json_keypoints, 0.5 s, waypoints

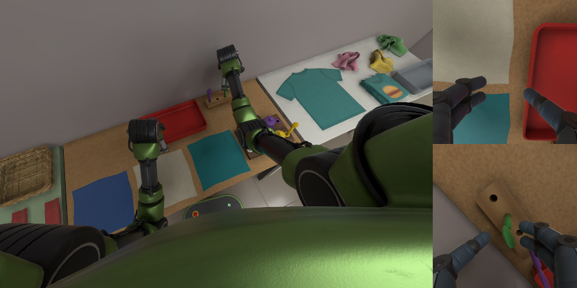R 732 -236 122, 0 0 -100, -92 39 0, 38, tips 0 -28 145, 12 27 147, -12 27 147. L 444 140 152, 0 0 -100, 100 9 0, 50, tips 0 34 146, 12 -33 146, -12 -33 146. Base. Camera 93 -15 795, 40 -10 -91, -25 -97 0
{"right": {"points": [731.8, -236.2, 241.9, 758.9, -247.7, 122.0, 704.9, -225.2, 121.9], "thumb": [0.0, -28.3, 145.3], "index": [11.5, 27.1, 146.8], "middle": [-11.5, 27.5, 146.5]}, "left": {"points": [443.5, 140.0, 272.4, 478.4, 142.9, 152.5, 409.0, 136.4, 152.4], "thumb": [0.0, 34.0, 145.7], "index": [11.5, -32.9, 146.4], "middle": [-11.5, -32.9, 146.4]}, "base": [0.0, 0.0, 0.000]}

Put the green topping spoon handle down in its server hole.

{"right": {"points": [732.0, -235.3, 203.7, 756.3, -245.5, 83.8, 708.6, -225.6, 83.6], "thumb": [0.0, -25.5, 145.8], "index": [11.5, 23.2, 146.6], "middle": [-11.5, 24.9, 146.7]}, "left": {"points": [443.4, 140.0, 272.5, 478.6, 142.9, 152.5, 408.7, 136.4, 152.4], "index": [11.5, -33.2, 146.5], "middle": [-11.5, -33.1, 146.4]}, "base": [0.1, 0.1, 0.000]}
